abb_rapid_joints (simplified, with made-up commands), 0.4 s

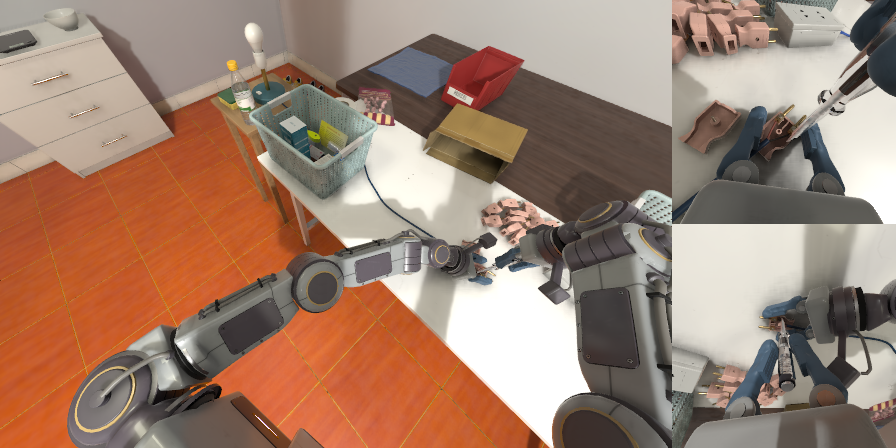R joints 118 0 14 37 20 -81 -34, 551 -174 112, -1 16 -99, -36 92 15, 13. L joints 88 -17 48 31 -5 -19 119, 568 -168 15, 42 -78 -47, -88 -48 0, 38. Torso joints 253. Base. Camera 216 37 559, 42 28 -87, 55 -83 0
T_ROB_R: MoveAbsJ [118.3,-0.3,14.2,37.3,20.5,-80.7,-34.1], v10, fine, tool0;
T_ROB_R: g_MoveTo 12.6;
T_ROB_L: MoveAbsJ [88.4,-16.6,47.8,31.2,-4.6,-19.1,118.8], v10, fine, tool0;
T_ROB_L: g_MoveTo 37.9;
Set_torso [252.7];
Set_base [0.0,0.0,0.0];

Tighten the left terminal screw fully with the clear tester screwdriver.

T_ROB_R: MoveAbsJ [119.0,-0.5,12.0,36.7,14.4,-82.4,-40.4], v30, fine, tool0;
T_ROB_R: g_MoveTo 0.0;
T_ROB_L: MoveAbsJ [88.4,-16.6,47.8,31.3,-4.6,-18.9,118.7], v10, fine, tool0;
T_ROB_L: g_MoveTo 30.4;
Set_base [0.0,-0.1,0.0];
